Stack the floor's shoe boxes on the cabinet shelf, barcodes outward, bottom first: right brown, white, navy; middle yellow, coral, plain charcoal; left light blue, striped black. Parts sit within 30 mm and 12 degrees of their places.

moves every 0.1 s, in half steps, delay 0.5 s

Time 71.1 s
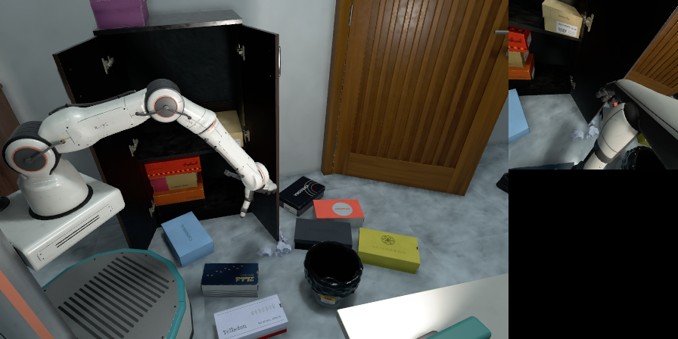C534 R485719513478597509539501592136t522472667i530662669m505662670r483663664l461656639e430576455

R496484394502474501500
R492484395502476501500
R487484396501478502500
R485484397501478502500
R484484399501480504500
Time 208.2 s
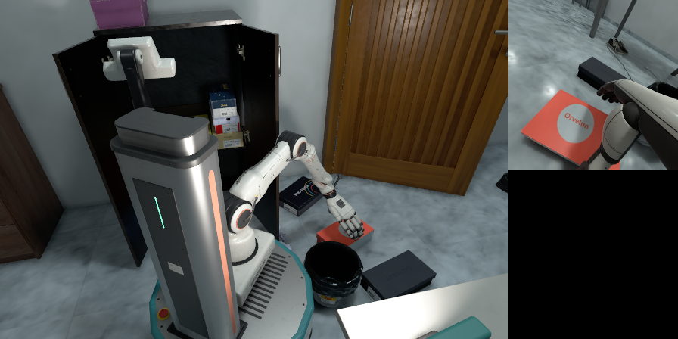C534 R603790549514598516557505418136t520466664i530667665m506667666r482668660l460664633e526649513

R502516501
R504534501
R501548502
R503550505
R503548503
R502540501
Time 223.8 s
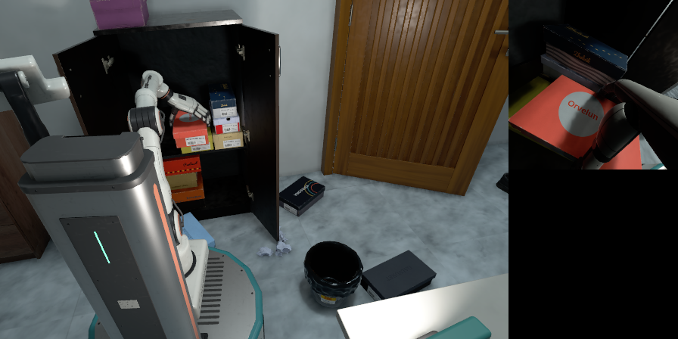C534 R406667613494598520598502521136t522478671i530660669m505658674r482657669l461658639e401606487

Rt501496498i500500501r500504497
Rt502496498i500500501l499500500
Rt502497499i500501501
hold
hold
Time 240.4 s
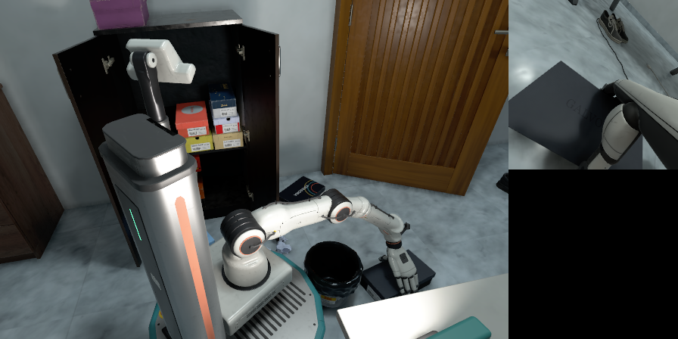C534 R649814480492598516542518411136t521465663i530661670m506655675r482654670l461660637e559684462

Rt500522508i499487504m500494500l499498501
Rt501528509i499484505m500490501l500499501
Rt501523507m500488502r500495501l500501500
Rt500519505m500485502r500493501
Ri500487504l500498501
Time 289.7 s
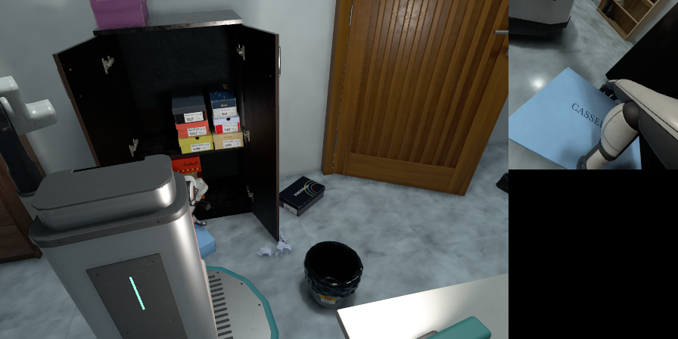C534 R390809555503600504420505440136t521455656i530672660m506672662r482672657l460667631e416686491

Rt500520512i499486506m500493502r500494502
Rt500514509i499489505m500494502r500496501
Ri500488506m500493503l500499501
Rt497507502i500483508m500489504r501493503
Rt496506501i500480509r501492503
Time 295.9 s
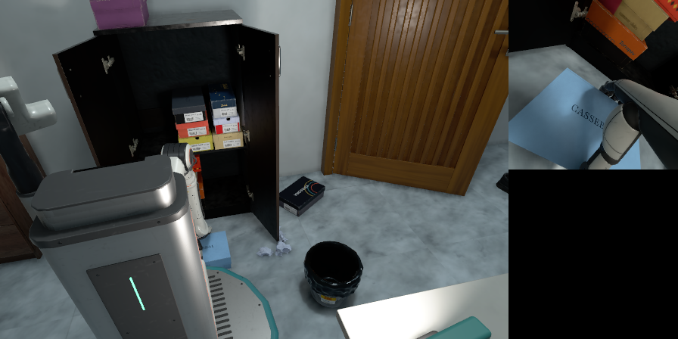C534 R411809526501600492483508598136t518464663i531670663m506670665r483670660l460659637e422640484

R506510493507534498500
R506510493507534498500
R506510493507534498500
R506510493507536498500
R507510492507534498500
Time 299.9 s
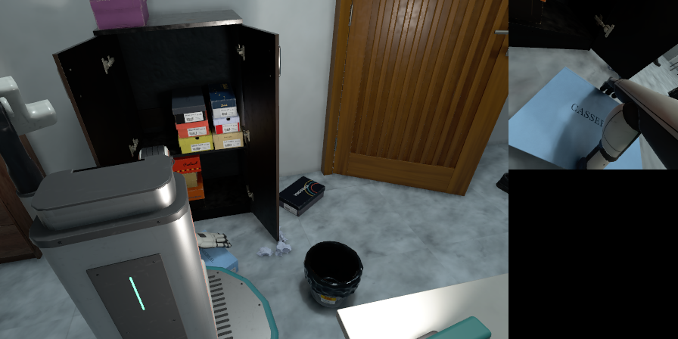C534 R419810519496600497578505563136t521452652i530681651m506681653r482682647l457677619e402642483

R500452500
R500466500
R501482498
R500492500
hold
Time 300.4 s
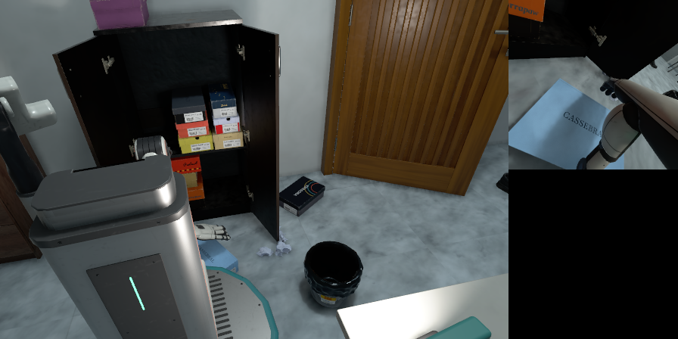C534 R419794519496600497578505562136t521451651i530681651m506681653r482682647l457677619e404628476

hold
hold
B499503500
B495513498
B490528496
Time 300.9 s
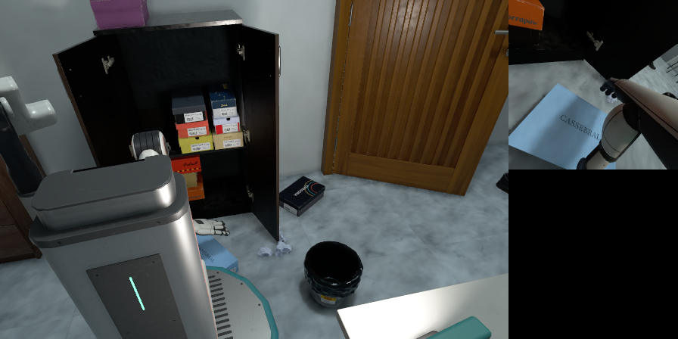C534 R419788519496600497578505563136t521451651i530681651m506681653r482682647l457677619e405622472

B485541495
B482549494
B480553494
B480552494
B482548494
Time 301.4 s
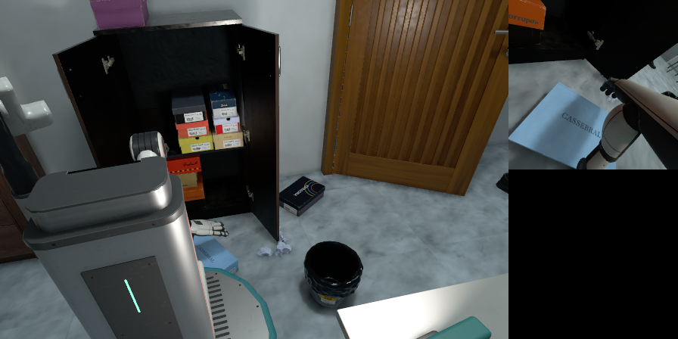C534 R416788517495600497578506562136t521451651i530681651m506681653r482682647l457677619e404621471

B486538495
B490526497
R502500499500500500500 B495512498
B494505493
B485508481
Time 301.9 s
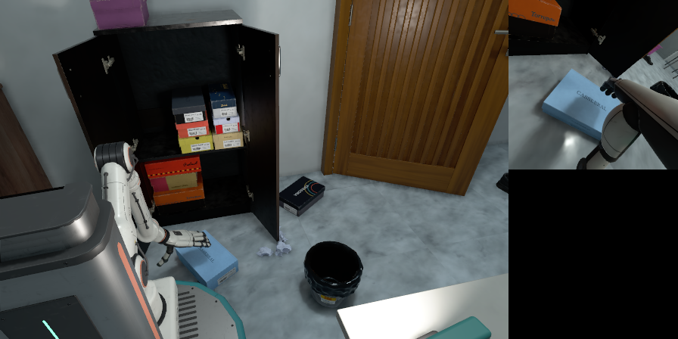C534 R395788500496600497579505561136t521451651i530681651m506681653r482682647l457677619e382621455

B472517466
B461524454
B454529445
R500498500 B451531440
B452531441
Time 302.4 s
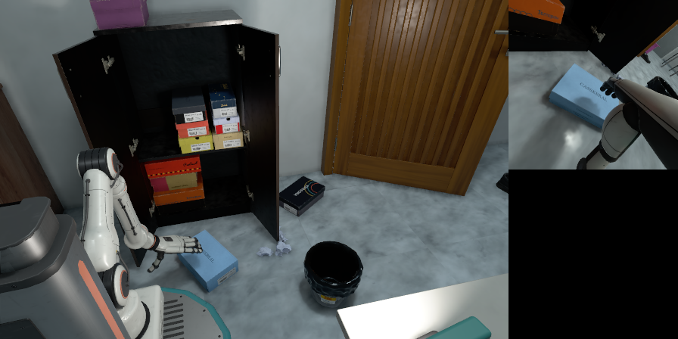C534 R390788493496600497581505559136t521451651i530681651m506681653r482682647l457677619e373622447

B457528446
B465522455
B474515467
B487508483
hold
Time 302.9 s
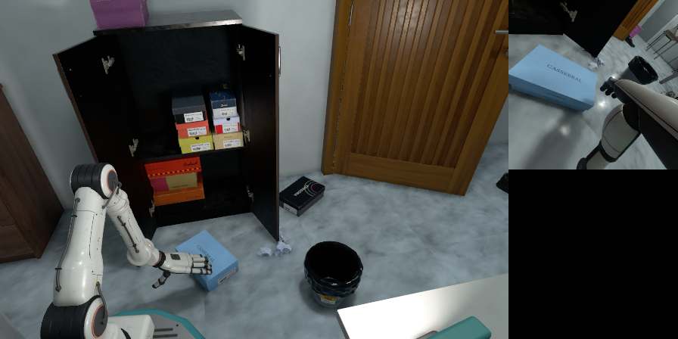C534 R405788466495600498591505542136t521451651i530681651m506681653r482682647l457677619e379622426

hold
hold
hold
R501498502
R504502522500498500500
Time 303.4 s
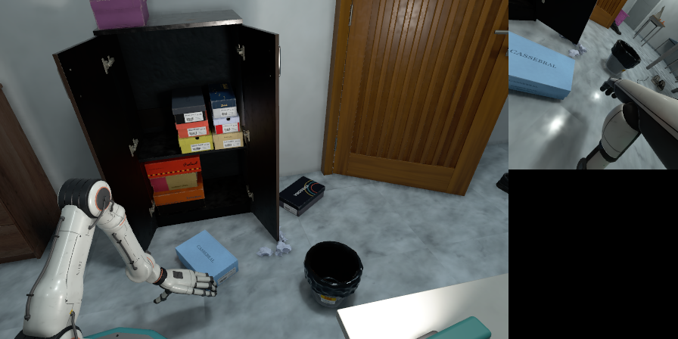C534 R411788447495600499595505530136t521451651i530681651m506681653r482682647l457677619e381622408

R508506544498494499500
R510508566496492499500
R513510583496490499500
R515510596496488499500
R513508602498486499500
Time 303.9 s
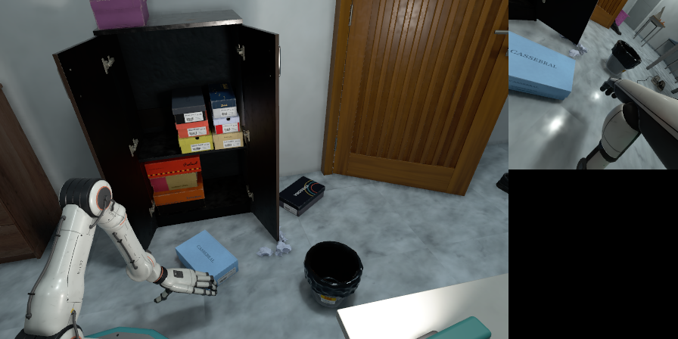C534 R411788448495600499595505531136t521451651i530681651m506681653r482682647l457677619e381622409

R512506606500484500500
R512502606502484501500
R512500608502482501500
R510496605504482501500
R510492601504482501500
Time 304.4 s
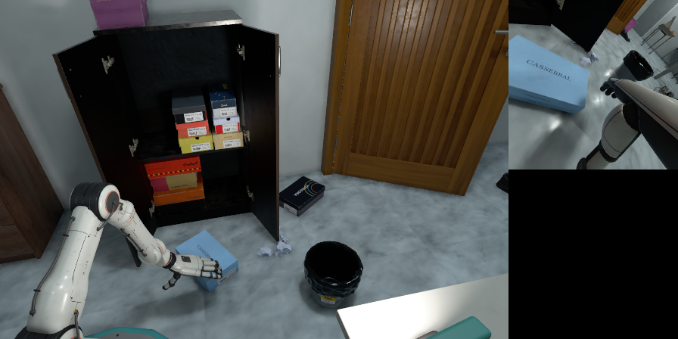C534 R415791470496600494592506539136t521451651i530681651m506681653r482682647l457677619e383629413

R509490597506482500500
R508488586506484500500
R505488568506486500500
R501488552507490498500
R498492535507492498500
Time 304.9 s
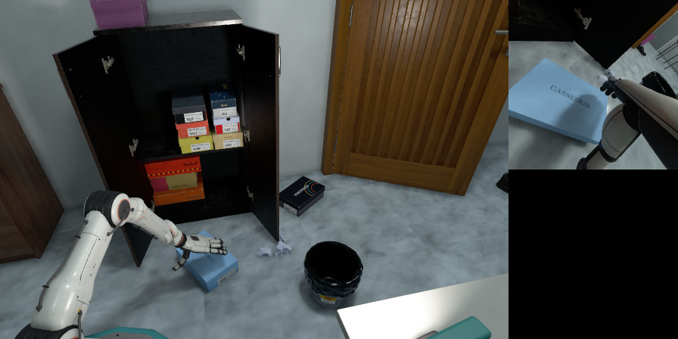C534 R417792499495600493584508554136t521451651i530681651m506681653r482682647l457677619e385641419

R496494520
R498496508502498501500
hold
hold
hold
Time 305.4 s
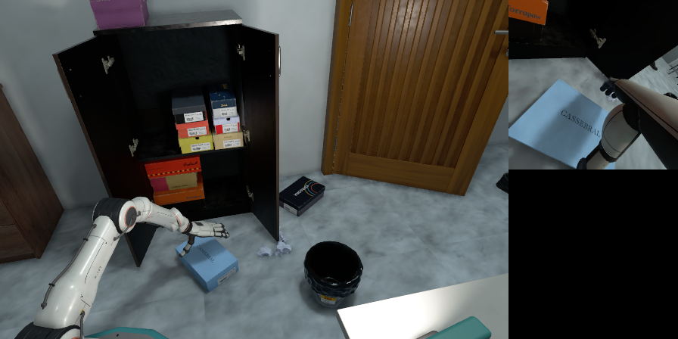C534 R418789518496600496576506565136t521451651i530681651m506681653r482682647l457677619e386650422

hold
hold
R500496500
hold
hold
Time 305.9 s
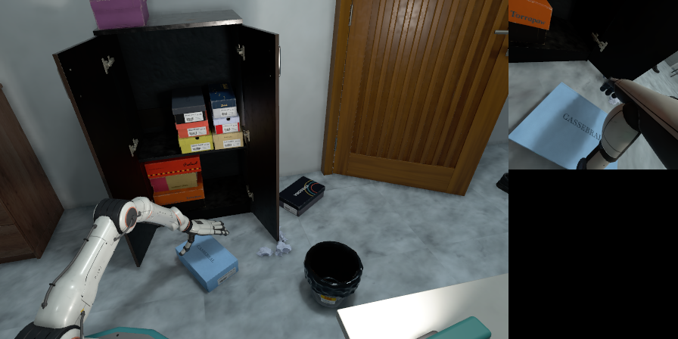C534 R418789520496600497575505566136t521451651i530681651m506681653r482682647l457677619e386651423

hold
R500516500
R500534500
R500548500
R500550500
R500548500
R499540502
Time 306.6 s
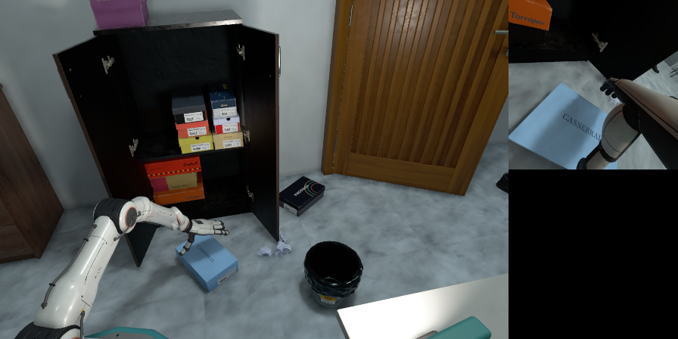C534 R418789520496600497575505566136t521451651i530681651m506681653r482682647l457677619e386651422

R499530502502500499500
R500526500
R500524500
R500520500
R500512500
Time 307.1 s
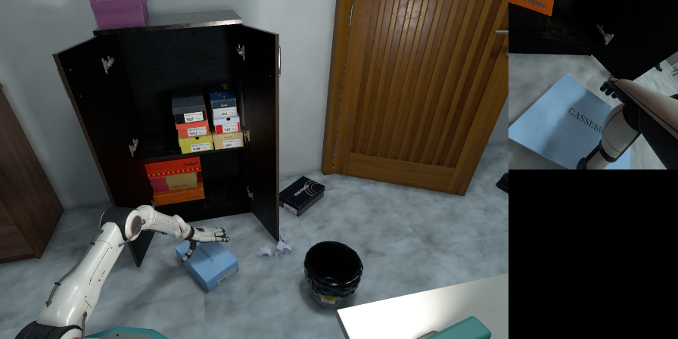C534 R418802520496600496574505566136t521451651i530681651m506681653r482682647l457677619e387661425

R500502500
hold
hold
hold
Rt500503502i500498503m500497503r500497503l501497504
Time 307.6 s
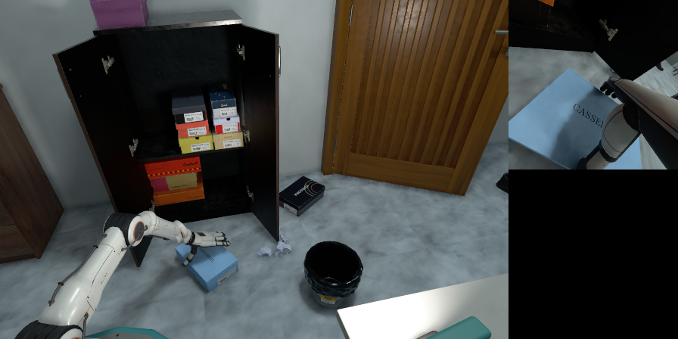C534 R418809520497600497575505566136t521451651i530681651m506681653r482682647l457677619e387668425

Rt500506504i500495505m500495505r500495505l502495506
Rt500505504i500495505m500495505r500495505l502495506
Rt500504506i500494505m500495505r500495505l502495506
Rt500500501i500495505m500495505r500495505l501495506
Rt500499498i500495505m500495505r500495505l501495505
Ri501500500m500495505r500495505l501495505
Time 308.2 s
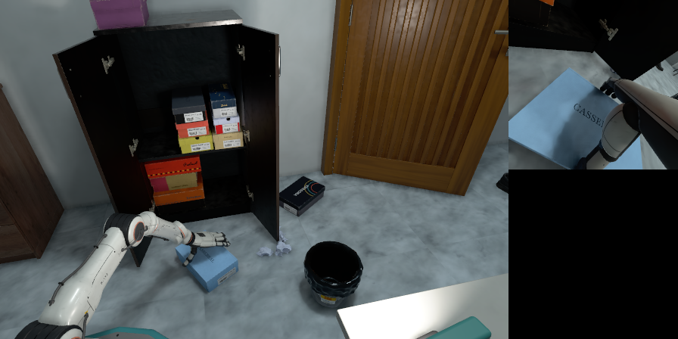C534 R418809520497600497575504567136t521453653i530680653m506680655r482680649l457675622e387669426

Rt500501499m500500499r500495504
Rt500509505i500496501m500499498r500497502l499500500
Rt500517510i499490504m500496499r500495502l500501499
Rt500518511i499489505m500493501
Rt500512508i500492504m500495502
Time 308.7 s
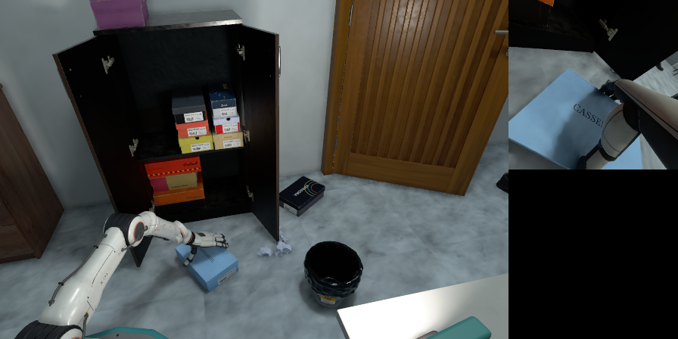C534 R418809520497600497575504566136t521454654i530673660m506672663r482672657l460665632e387669426

Rt500507504i500494503l500499501
Rt500504502i500496503
hold
Rt500501500i500497501m500497501r501497501
Rt500498499i500500499m500499501
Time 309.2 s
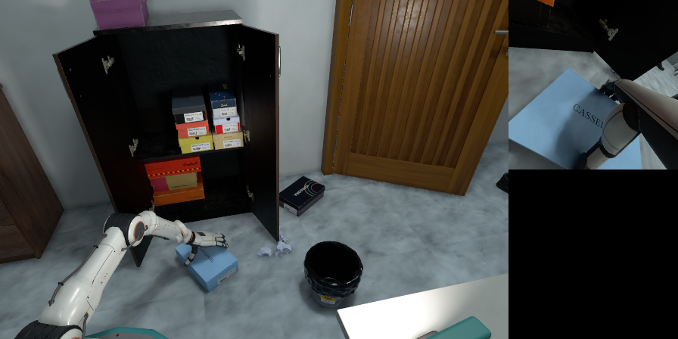C534 R418808520496600497574506567136t521460658i530670660m506670662r482670659l460665632e387668425

hold
R495498494507500492500
R490490491512500487500t500502501i500499501r500499501
R484484489515500484500
R481484486516500480500
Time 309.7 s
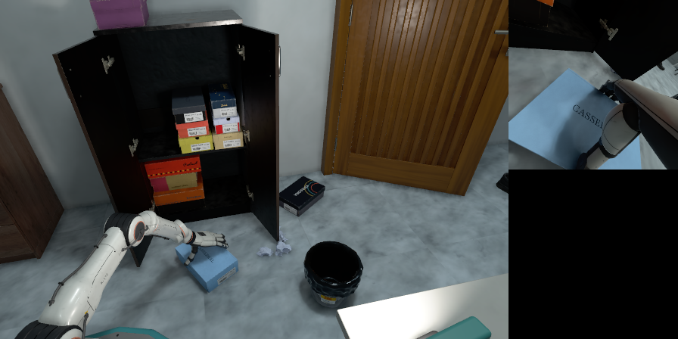C534 R418809520496600497574506567136t521459656i530670661m506670662r482669660l460664633e387668425

R479484485518500480500r500498501
R481484486518500480500i500499501
R479486485518500480500
R480488484518500480500
R480488484516500480500t501502502m500498501l500499501
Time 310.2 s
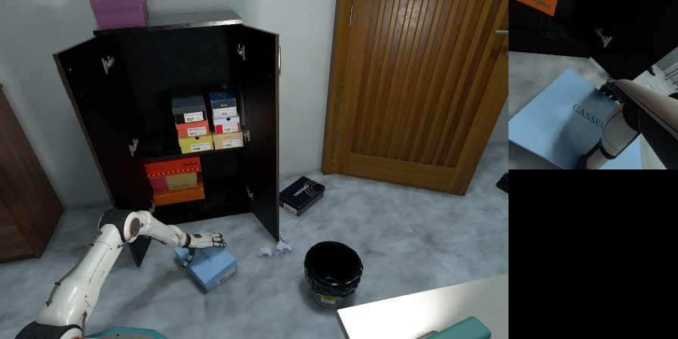C534 R416806519505600504574493566136t521457655i530671661m506670663r482669660l460664633e384664425

R480490484516500480500i500498501
R478492483518500480500
R478492483518500480500
R478494483516500480500
R478496483516500480500
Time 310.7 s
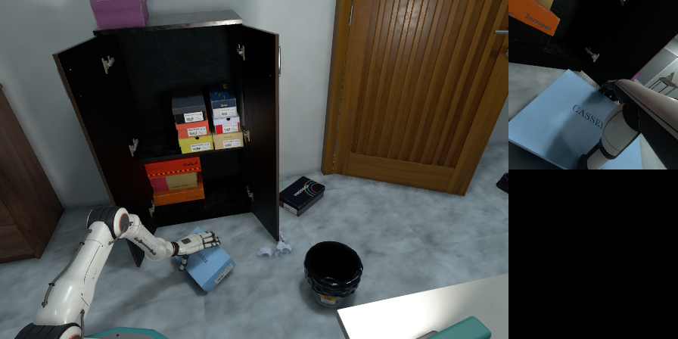C534 R412802515522595520571470563136t521457655i530671661m506670663r482669660l460664633e377661426

R478496483518500480500r500498501
R476498482518500480500
R479500481518500480500t502502502
R479502481518500480500
R478502483516500480500
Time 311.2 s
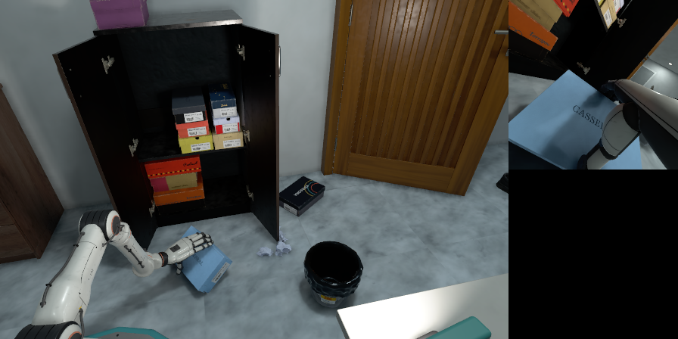C534 R408799511538586534564449557136t521457656i530670661m505669663r482669660l460663634e369665426

R480504484516502480500t501502502
R480504484518500480500
R480506484518500480500
R480508484518500480500
R480508484518500480500
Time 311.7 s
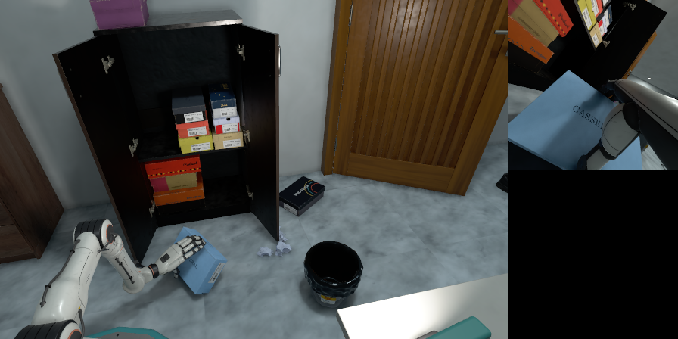C534 R402798506551572547554431548136t521457656i530670661m505669664r482669660l460663634e360675426

R482510484518500480500
R483510487516500482500
R486508490513500485500
R490506493512500489500
Rt500501500i500499500m500499500r500499500
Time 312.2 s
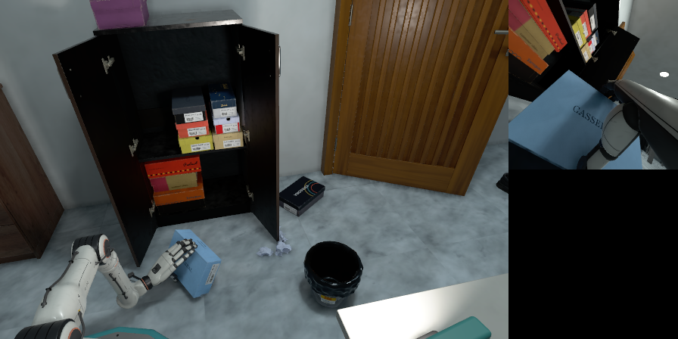C534 R397798502562554556541416536136t521457657i530670661m505669664r482669660l460663634e354690424

Rt500500499i500501500m500501500r500501500
R502500501t500499498i500502498m500502498r500502499l500502499
Rt500498498i500503498m500503498r500503498l500503498
Rt500497498i500503497m500503497r500503497l500503497
Rt500495496i500504496m500504496r500504496l500504496
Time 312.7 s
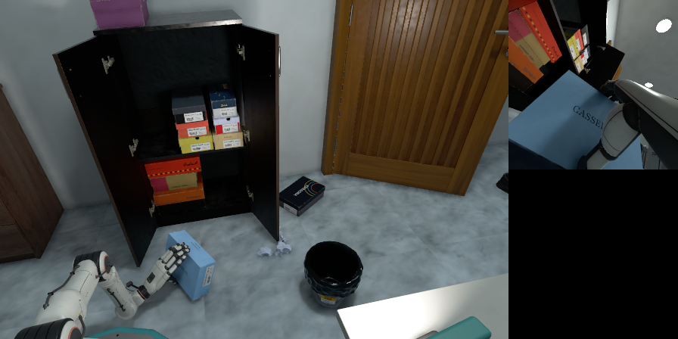C534 R394800499568539561529408526136t521457657i530670661m505669664r482669660l460663634e351705419

hold
Rt501499499i500503497m500504496r500503496l499503497
R492496491t501501501m500504497r500505495l499505495
R484494485t501502502l499504496
R478492483t500502502r500504497l499504496
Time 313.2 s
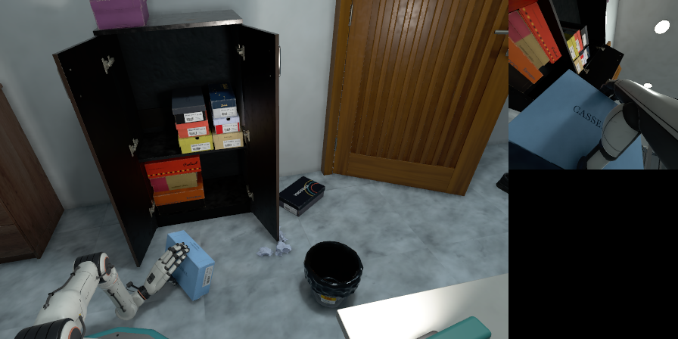C534 R394800499569539562529408526136t521453653i530674658m505673661r482672658l460666632e351706419

R479492481t500502501i500501500l499503496
R475488478i500501499r501501499
R470482474
R467476471
R464470466
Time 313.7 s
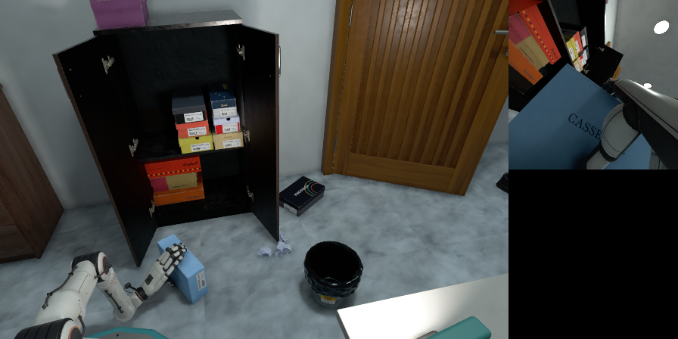C534 R392799497568539562529408526136t521452653i530677655m505679656r482679651l458672625e350705419

R469454472
R477442479
R484440485501502498500
R486444490
R492456493
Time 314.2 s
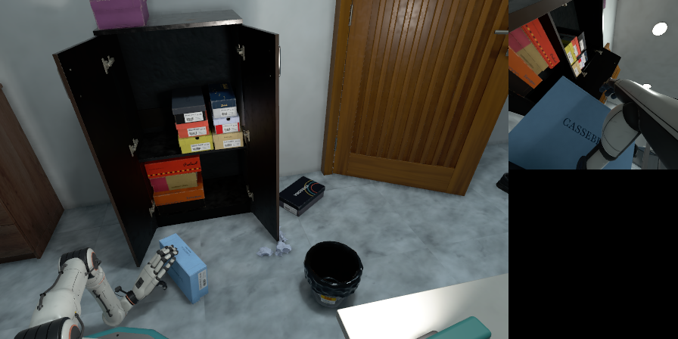C534 R384795490568539562529408526136t521454653i530678654m505679655r482680650l458672625e342700418

R495468494
R497480497
R498490499
hold
hold
